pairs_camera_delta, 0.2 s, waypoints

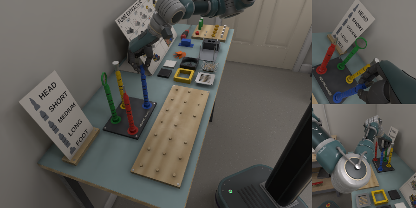R -49 -131 812, 6 71 70, -100 7 1, 8, tips 15 37 124, 24 61 125, 7 60 126, -10 43 56, -22 42 51. Base. Camera 1487, -7 -72 -69

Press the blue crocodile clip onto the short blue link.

position x=+2 y=+8 z=+6 grip=-8 thumb thumb_x=+3 thumb_y=+29 thumb_z=-14 index index_x=-3 index_y=-15 index_z=-6 middle middle_x=-2 middle_y=-15 middle_z=-8 ring ring_x=+0 ring_y=+0 ring_z=+0 little little_x=+1 little_y=-1 little_z=+1 | base forward=+0 left=+0 turn_left=+0.0
